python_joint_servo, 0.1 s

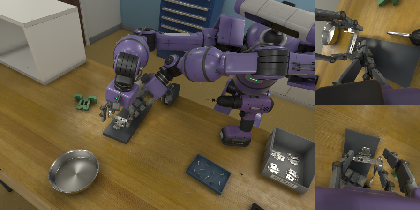R joints 90 81 -42 88 -101 105 16, 637 -402 63, 4 -18 -98, 17 -97 18, 78. L joints 145 7 -100 83 -123 58 -113, 559 -392 53, 66 -38 -65, -72 -58 -39, 0. Torso joints 347. Camera 1077 -26 648, -67 -32 -67, -49 87 8
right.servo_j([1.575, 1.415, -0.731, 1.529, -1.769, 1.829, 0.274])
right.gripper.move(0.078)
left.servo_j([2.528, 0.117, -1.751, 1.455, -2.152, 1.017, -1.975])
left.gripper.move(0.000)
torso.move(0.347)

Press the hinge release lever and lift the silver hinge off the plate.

right.servo_j([1.603, 1.416, -0.741, 1.515, -1.761, 1.844, 0.267])
right.gripper.move(0.069)
left.servo_j([2.509, 0.112, -1.760, 1.450, -2.154, 1.004, -1.968])
